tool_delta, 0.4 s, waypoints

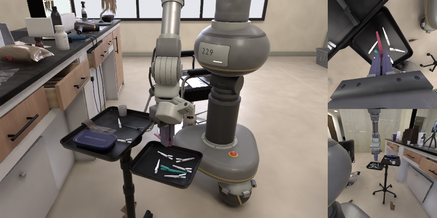R 10 404 600, 0 100 0, 78 0 63, 8. Camera 993, 0 44 90, 100 0 0

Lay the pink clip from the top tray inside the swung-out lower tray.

R499500562501499514497
